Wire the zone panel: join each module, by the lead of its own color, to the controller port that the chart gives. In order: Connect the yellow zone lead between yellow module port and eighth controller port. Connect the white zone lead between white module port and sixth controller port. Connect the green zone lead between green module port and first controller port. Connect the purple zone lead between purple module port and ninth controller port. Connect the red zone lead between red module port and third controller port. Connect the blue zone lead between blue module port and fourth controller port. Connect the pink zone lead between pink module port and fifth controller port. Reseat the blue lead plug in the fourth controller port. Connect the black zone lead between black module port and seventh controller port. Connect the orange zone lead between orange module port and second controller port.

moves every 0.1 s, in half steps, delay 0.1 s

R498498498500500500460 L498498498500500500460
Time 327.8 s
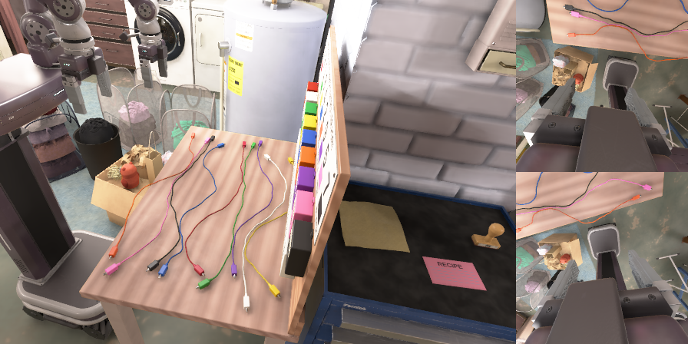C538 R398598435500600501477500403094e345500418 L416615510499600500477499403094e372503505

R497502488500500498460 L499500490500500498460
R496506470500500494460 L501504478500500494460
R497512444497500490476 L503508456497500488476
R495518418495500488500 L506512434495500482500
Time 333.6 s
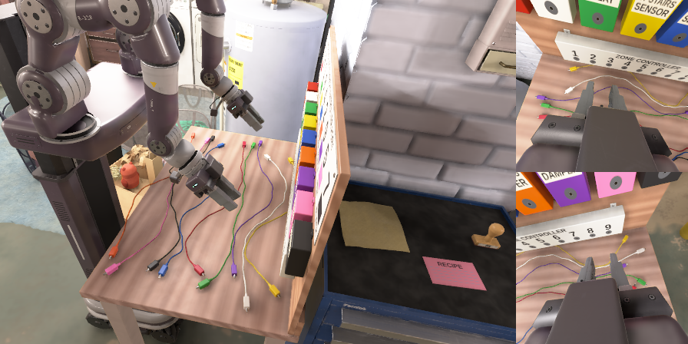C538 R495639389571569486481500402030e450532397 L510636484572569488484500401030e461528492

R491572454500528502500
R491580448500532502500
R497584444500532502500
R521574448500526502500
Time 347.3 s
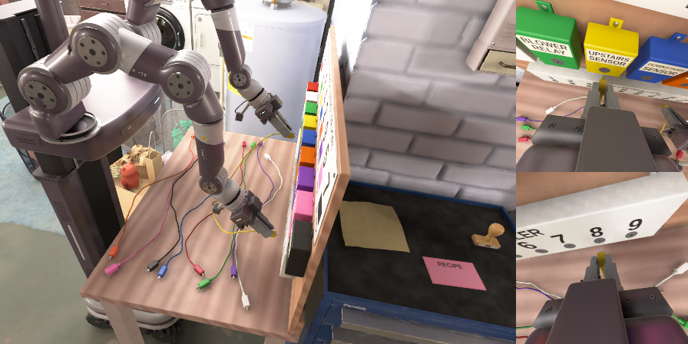C538 R521669395570570488483500401014e465562403 L532629465569571489484500401013e462526482

hold
hold
L498498498
hold
hold
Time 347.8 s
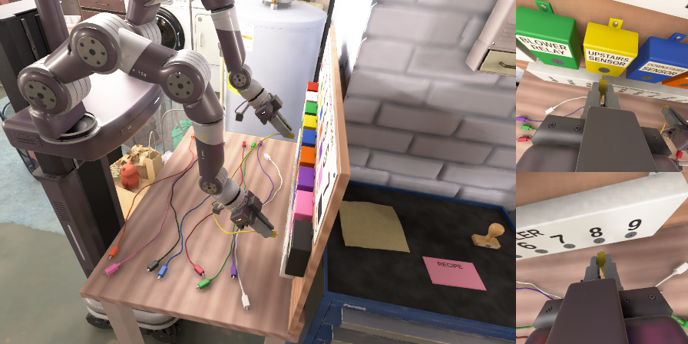C538 R521669395570570488483500401014e465562403 L532629464569571489484500401013e462526482

hold
R504498500 L500498500
R508500500 L504498500
R510500500 L508498500
R510498498 L510498500
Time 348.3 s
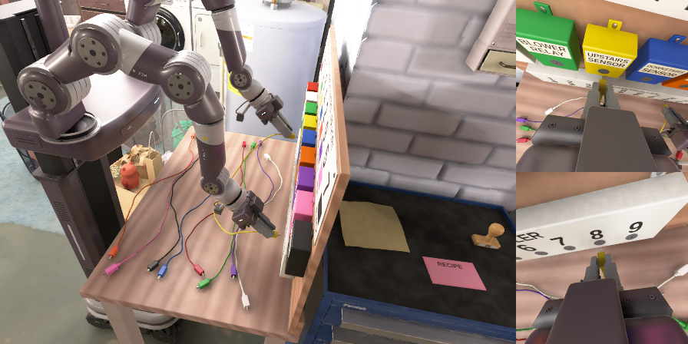C538 R523669395570570488483500401014e466562403 L533629464569571489484500401013e462526482

R510498498 L510498498
R512498498 L510498498
R514498498 L512498498
R514498498 L516498498
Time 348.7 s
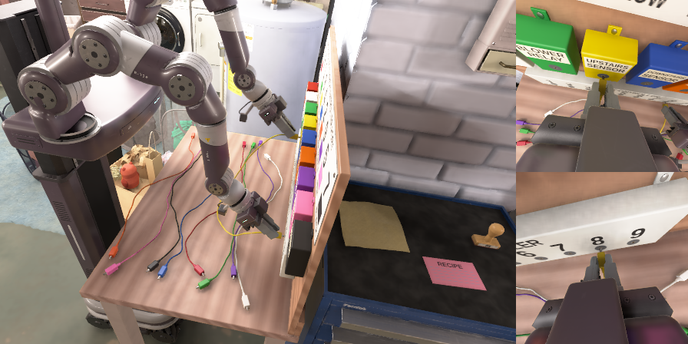C538 R525669395570570488483500401014e466563402 L535629464569572489484500401013e464527482

R522498496 L528498497
R534498495 L536498495
R530498497 L530500495
R528498496 L532498495
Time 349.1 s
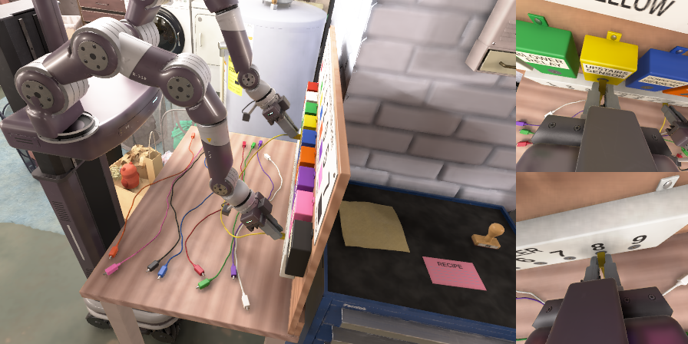C538 R527669394569572488483500401014e467564402 L537629463568573489484500401013e465528481

hold
L532498495
R528498497
hold
R526498496 L530498495
R516498498 L518498496
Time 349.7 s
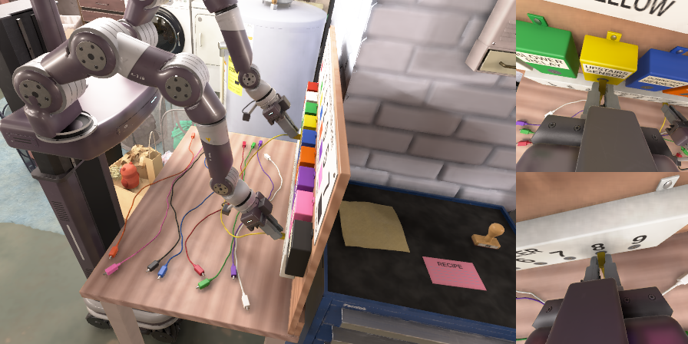C538 R527669394569572488483500401014e467564402 L537629463567573489484500401013e466529481

R504498500 L506498500
R498498502 L498498500
R494498502 L496498500
L496498500
